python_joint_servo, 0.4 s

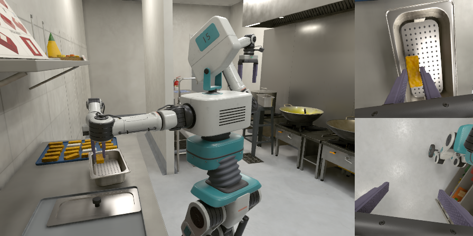R joints 153 -17 89 89 28 106 98, 234 -452 423, 0 0 -100, 0 100 0, 128. L joints 78 93 -70 108 -87 97 2, 345 490 100, 0 0 -100, -23 -97 0, 32. Torso joints 350. Base. Camera -784 796 555, 80 -55 -23, -57 -82 -1
right.servo_j([2.672, -0.292, 1.561, 1.562, 0.487, 1.843, 1.702])
right.gripper.move(0.128)
left.servo_j([1.353, 1.622, -1.218, 1.890, -1.512, 1.699, 0.043])
left.gripper.move(0.032)
torso.move(0.350)
base.move(0.000, 0.000, 0.000)

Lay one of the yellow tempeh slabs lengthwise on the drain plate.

left.servo_j([1.323, 1.630, -1.242, 1.897, -1.526, 1.645, 0.039])
left.gripper.move(0.030)
